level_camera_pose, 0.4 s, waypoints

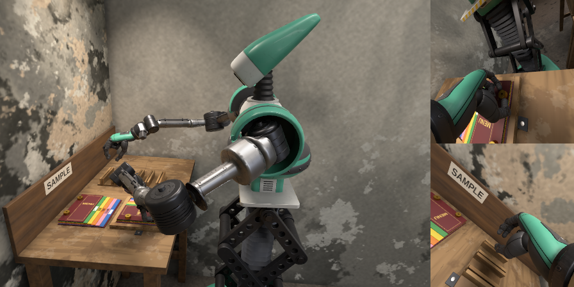R -414 501 1108, -33 94 -5, -93 -34 -13, 21, tips 15 29 125, 24 65 125, 6 65 125, -10 40 66, -21 39 60. L -175 611 832, -1 100 0, -85 -1 -53, 13, tips 19 -27 107, 18 -65 108, 7 -45 63, -10 -43 56, -22 -41 51. Base. Camera 1500, 2 35 94, 100 -6 0
R396625527467594495407466487021t500500500i500500500m500500500r500500500l500500500 L456653458499600500415499447013t500500500i500500500m500500500r500500500l500500500 B500500500

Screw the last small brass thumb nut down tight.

R397625527467594495407466487022 L456653457499600499486499401012t499500499m499501511r500504507l501502508
